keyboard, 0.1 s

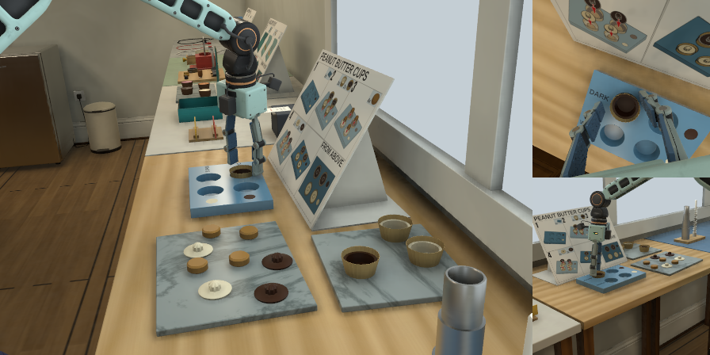R -69 384 1120, -3 99 15, 71 13 -70, 69. Camera 436, -2 36 93, 100 5 0

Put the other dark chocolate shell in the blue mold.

> r5
